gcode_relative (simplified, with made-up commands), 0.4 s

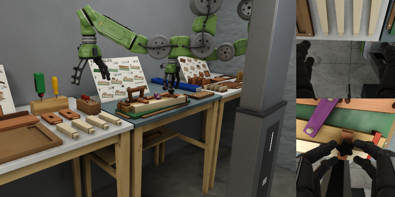R 448 -46 114, -1 0 -100, 11 -99 0, 30, tips 18 -23 146, 18 23 146, -18 23 146, -18 -23 146. L 408 529 244, 0 0 -100, 0 -100 0, 126, tips 18 74 147, 18 -74 147, -18 -74 147, -18 74 147. Base. Camera -467 1020 436, 70 -66 -27, -69 -73 1

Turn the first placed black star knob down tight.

T1 G91 G1 X-0.4 Y-0.2 Z-11.4 A0.0 B-0.1 C35.9 S30.3
